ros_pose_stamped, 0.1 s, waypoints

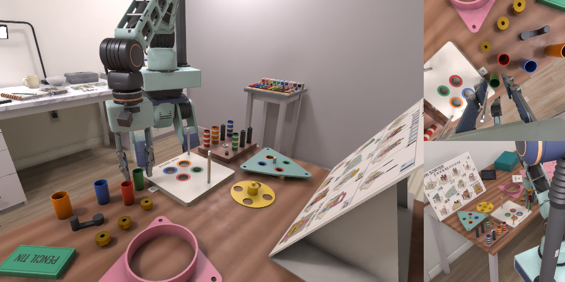R 575 -241 838, 0 0 -100, -1 -100 0, 42. Base. Camera 1118 -315 1153, -81 43 -40, 46 89 2
pose: {position: {x: 0.5749, y: -0.2406, z: 0.8385}, orientation: {x: -1.000, y: 0.004, z: 0.001, w: 0.002}}
gripper: {position: 0.0422}
base: {forward: 0.0000, left: 0.0000, turn_left: 0.000}

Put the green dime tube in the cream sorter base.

pose: {position: {x: 0.5749, y: -0.2414, z: 0.8333}, orientation: {x: -1.000, y: 0.000, z: 0.000, w: 0.000}}
